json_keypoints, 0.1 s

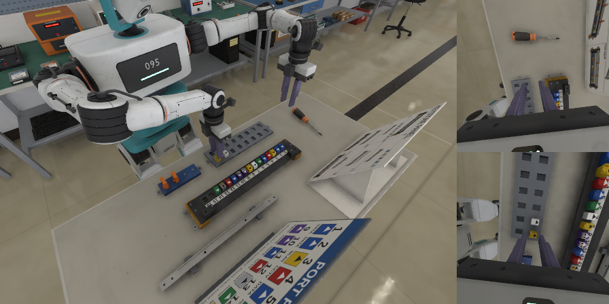R 339 70 62, 0 0 -100, 99 -12 0, 32. L 421 392 182, 0 0 -100, 99 -12 0, 32. Base. Camera 750 -260 679, -47 45 -76, 70 71 -1
{"right": {"points": [338.4, 70.4, 182.1, 313.0, 73.5, 62.1, 364.5, 67.1, 62.2]}, "left": {"points": [420.5, 391.7, 302.3, 446.4, 388.8, 182.3, 394.8, 394.8, 182.3]}, "base": [0.0, 0.0, 0.000]}

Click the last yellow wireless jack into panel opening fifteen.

{"right": {"points": [339.0, 70.3, 177.9, 313.6, 73.5, 57.8, 365.1, 67.1, 57.9]}, "left": {"points": [420.5, 391.7, 302.2, 446.4, 388.7, 182.2, 394.8, 394.8, 182.2]}, "base": [0.1, 0.0, 0.000]}
